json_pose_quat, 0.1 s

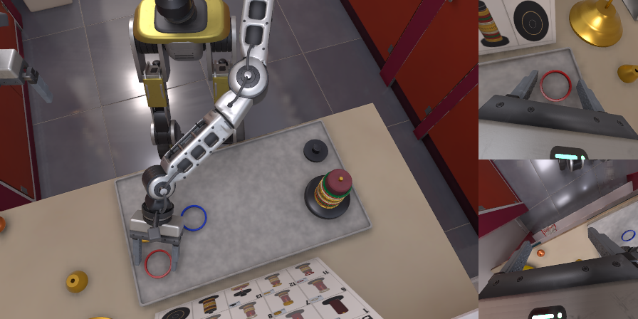R 361 -299 1091, 0 0 -100, 0 100 0, 110. L 672 -44 858, 69 -13 -71, -19 -98 0, 76. Base. Camera 794 137 1738, -39 2 -92, 4 100 1
{"right": {"position": [0.361, -0.299, 1.091], "rotation": [0.000, 0.000, 1.000, 0.000], "gripper": 0.110}, "left": {"position": [0.672, -0.044, 0.858], "rotation": [0.034, 0.920, -0.088, 0.380], "gripper": 0.076}, "base": [0.000, 0.000, 0.000]}

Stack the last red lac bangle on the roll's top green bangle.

{"right": {"position": [0.360, -0.299, 1.091]}, "left": {"position": [0.673, -0.043, 0.857], "rotation": [0.035, 0.920, -0.088, 0.382]}}
